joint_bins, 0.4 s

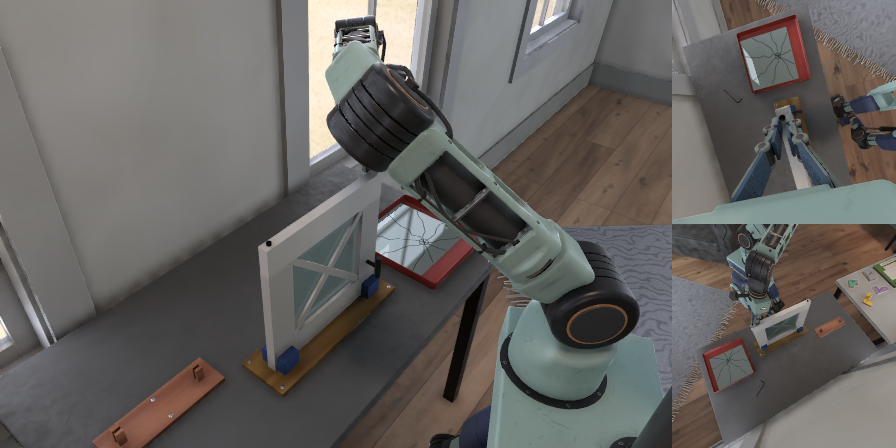R joints -17 50 -84 96 42 71 40, 404 -343 364, -9 -23 -97, -93 37 0, 9. Torso joints 383. Base. Camera 191 581 934, 23 -76 -61, -95 -31 2

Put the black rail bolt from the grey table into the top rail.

133 125 131 126 130 131 126 46 128 128 128 128
